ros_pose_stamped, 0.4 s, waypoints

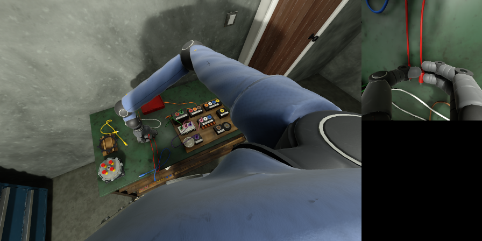R 594 9 823, -2 -17 -99, 12 98 -17, 1, tips 0 -13 157, 15 9 158, -15 14 159. Base. Head -24 58. Camera 120 -30 1744, 48 -21 -85, -40 -92 0
pose: {position: {x: 0.5938, y: 0.0089, z: 0.8233}, orientation: {x: -0.062, y: -0.994, z: 0.085, w: 0.004}}
gripper: {position: 0.0012}
thumb: {thumb_x: 0.0000, thumb_y: -0.0125, thumb_z: 0.1572}
index: {index_x: 0.0152, index_y: 0.0088, index_z: 0.1578}
middle: {middle_x: -0.0152, middle_y: 0.0136, middle_z: 0.1587}
base: {forward: 0.0000, left: 0.0000, turn_left: 0.000}
head: {pan: -0.411, tilt: 1.012}

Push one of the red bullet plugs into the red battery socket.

pose: {position: {x: 0.5955, y: 0.0276, z: 0.8213}, orientation: {x: -0.062, y: -0.998, z: 0.034, w: 0.003}}
gripper: {position: 0.0000}
thumb: {thumb_x: 0.0000, thumb_y: -0.0030, thumb_z: 0.1519}
index: {index_x: 0.0152, index_y: 0.0031, index_z: 0.1552}
middle: {middle_x: -0.0152, middle_y: 0.0028, middle_z: 0.1551}
base: {forward: 0.0000, left: 0.0000, turn_left: -0.001}
